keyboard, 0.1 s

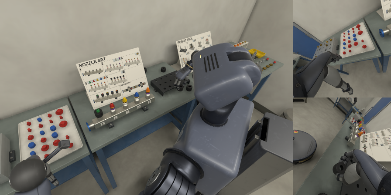R 239 688 813, 0 100 0, -86 0 -51, 33, tips 15 21 124, 24 69 125, 6 69 125, -10 40 59, -21 40 54. L -360 593 208, 0 100 0, 83 0 -56, 96, tips 15 12 123, 21 -106 124, 4 -106 125, -13 -107 122, -28 -104 102. Base. Camera 761, 1 70 71, 100 -1 0

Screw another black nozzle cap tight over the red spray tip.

R> a15 r15 s8 q1 x15
